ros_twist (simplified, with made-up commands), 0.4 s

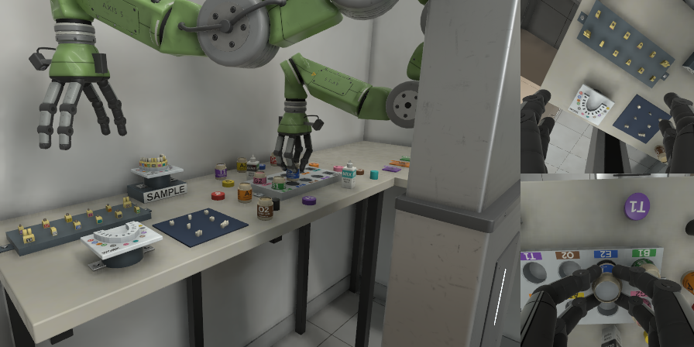R 359 -164 71, 0 1 -100, 0 100 1, 11, tips 19 -13 145, 18 14 145, -18 14 146, -18 -14 145. L 402 351 207, 0 0 -100, 52 -85 0, 126, tips 18 74 147, 18 -74 147, -18 -74 147, -18 74 147. Base. Camera -251 579 304, 68 -69 -26, -71 -71 1

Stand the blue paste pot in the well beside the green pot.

right_twist: {linear: {x: 0.000, y: -0.002, z: -0.010}, angular: {x: 0.00, y: 0.00, z: 0.00}}
right_gripper: {position: 0.000}
right_thumb: {thumb_x: 0.000, thumb_y: 0.000, thumb_z: 0.000}
right_index: {index_x: 0.000, index_y: 0.000, index_z: 0.000}
right_middle: {middle_x: 0.000, middle_y: 0.000, middle_z: 0.000}
right_ring: {ring_x: 0.000, ring_y: 0.000, ring_z: 0.000}
left_twist: {linear: {x: 0.000, y: 0.000, z: 0.000}, angular: {x: 0.00, y: 0.00, z: 0.00}}
left_gripper: {position: 0.126}
left_thumb: {thumb_x: 0.000, thumb_y: 0.000, thumb_z: 0.000}
left_index: {index_x: 0.000, index_y: 0.000, index_z: 0.000}
left_middle: {middle_x: 0.000, middle_y: 0.000, middle_z: 0.000}
left_ring: {ring_x: 0.000, ring_y: 0.000, ring_z: 0.000}
cmd_vel: {linear: {x: 0.000, y: 0.000}, angular: {z: 0.000}}
